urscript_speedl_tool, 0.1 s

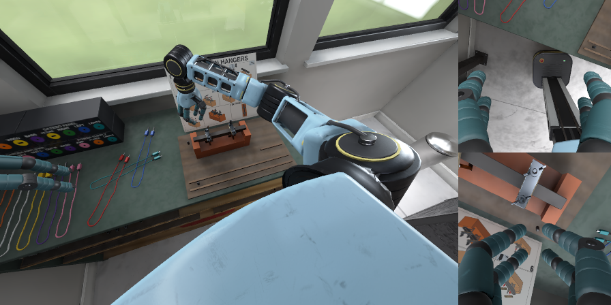R -142 459 450, 0 100 -1, -71 0 -70, 18, tips 18 -17 131, 19 17 131, -19 17 131, -19 -17 131. L -342 251 61, 0 100 0, 81 0 59, 112, tips 19 66 131, 19 -66 131, -19 -66 131, -19 66 131. Base. Head -36 58. Camera 631, 0 85 52, 100 0 0

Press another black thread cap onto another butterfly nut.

speedl(in_tool([-0.129, 0.093, 0.152, 0.00, 0.01, -1.14]), a=5) # right
rq_move(215) # right
set_thumb([0.000, 0.000, 0.000]) # right
set_index([0.000, 0.000, 0.000]) # right
set_middle([0.000, 0.000, 0.000]) # right
set_ring([0.000, 0.000, 0.000]) # right
speedl(in_tool([-0.002, -0.003, 0.000, 0.00, 0.00, 0.00]), a=5) # left
rq_move(0) # left
set_thumb([0.000, 0.000, 0.000]) # left
set_index([0.000, 0.000, 0.000]) # left
set_middle([0.000, 0.000, 0.000]) # left
set_ring([0.000, 0.000, 0.000]) # left
set_base([0.000, 0.000, 0.00])
set_head([0.00, 0.00])
